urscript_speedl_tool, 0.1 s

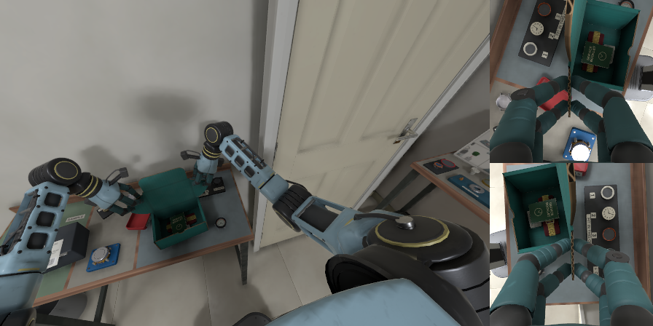R -168 512 424, -41 90 -12, -25 1 97, 0, tips 19 -6 131, 19 8 131, -19 8 131, -19 -6 130. L -366 513 330, 35 91 23, 58 -2 -81, 0, tips 19 5 131, 19 -9 130, -19 -9 130, -19 5 130. Base. Camera 1520, 0 70 71, 100 0 0

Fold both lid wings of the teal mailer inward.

speedl(in_tool([0.001, -0.037, 0.000, -0.32, 0.02, 0.82]), a=5) # right
rq_move(255) # right
set_thumb([0.000, 0.000, 0.000]) # right
set_index([0.000, 0.000, 0.000]) # right
set_middle([0.000, 0.000, 0.000]) # right
set_ring([0.000, 0.000, 0.000]) # right
speedl(in_tool([0.002, 0.032, 0.004, 0.36, 0.01, -0.89]), a=5) # left
rq_move(255) # left
set_thumb([0.000, 0.000, 0.000]) # left
set_index([0.000, 0.000, 0.000]) # left
set_middle([0.000, 0.000, 0.000]) # left
set_ring([0.000, 0.000, 0.000]) # left
set_base([0.000, 0.000, 0.00])
